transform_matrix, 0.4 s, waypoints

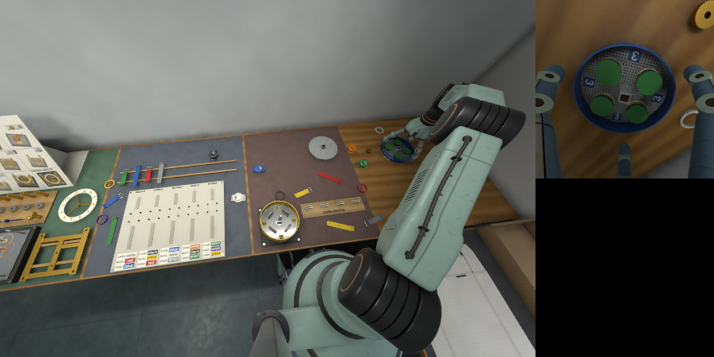R 480 -464 850, 0 0 -100, 99 13 0, 142, tips 0 -82 147, 71 41 147, -71 41 147. Base. Head -6 63. Camera 35 203 1510, 45 -5 -89, -11 -99 0
matrix: -0.134 0.991 0.005 0.480 0.991 0.134 -0.005 -0.464 -0.006 0.004 -1.000 0.850; gripper: 0.142; thumb: 0.000 -0.082 0.147; index: 0.071 0.041 0.147; middle: -0.071 0.041 0.147
base: 0.000 0.000 0.000
head: -0.106 1.097

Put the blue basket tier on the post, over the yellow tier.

matrix: -0.134 0.991 0.005 0.480 0.991 0.134 -0.005 -0.465 -0.005 0.004 -1.000 0.824; thumb: 0.000 -0.081 0.147
